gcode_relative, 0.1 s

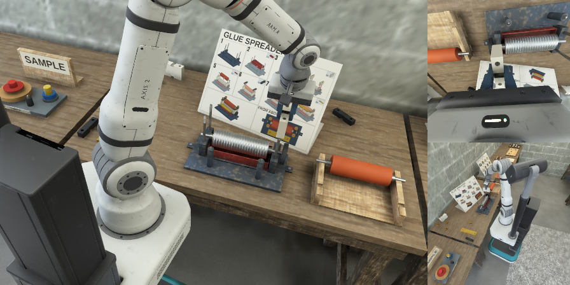R 443 -254 208, 21 3 -98, -15 99 0, 22. Base. Camera -356 -367 794, 69 27 -67, 42 -91 6

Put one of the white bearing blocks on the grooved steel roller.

G91 G1 X0.3 Y0.1 Z-9.5 A0.0 B0.1 C-0.5 S10.4
